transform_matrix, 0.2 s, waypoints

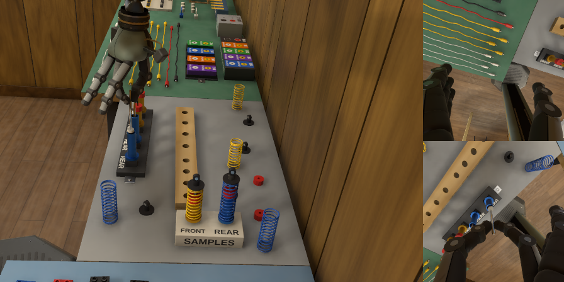R 401 -179 1009, -8 -6 -100, -81 -58 10, 1, tips 0 -11 145, 23 90 138, 0 7 147, -23 94 136. L 445 276 1079, 0 0 -100, 0 -100 0, 126, tips 0 76 145, 23 -74 147, 0 -74 147, -23 -74 147. Base. Camera 312 -1001 1451, 27 79 -55, 96 -27 8
right matrix: 0.584 -0.808 -0.077 0.401 -0.812 -0.581 -0.062 -0.179 0.006 0.099 -0.995 1.009; gripper: 0.001; thumb: 0.000 -0.011 0.145; index: 0.023 0.090 0.138; middle: 0.000 0.007 0.147; ring: -0.023 0.094 0.136
left matrix: 1.000 0.001 -0.003 0.445 0.001 -1.000 -0.001 0.276 -0.003 0.001 -1.000 1.079; gripper: 0.126; thumb: 0.000 0.076 0.145; index: 0.023 -0.074 0.147; middle: 0.000 -0.074 0.147; ring: -0.023 -0.074 0.147
base: 0.000 0.000 0.000

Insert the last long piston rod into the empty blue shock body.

right matrix: 0.584 -0.808 -0.072 0.402 -0.812 -0.581 -0.061 -0.179 0.008 0.094 -0.996 1.004; gripper: 0.000; thumb: 0.000 -0.008 0.144; middle: 0.000 0.001 0.144; ring: -0.023 0.097 0.134
left matrix: 1.000 0.001 -0.002 0.445 0.001 -1.000 -0.001 0.275 -0.002 0.001 -1.000 1.079
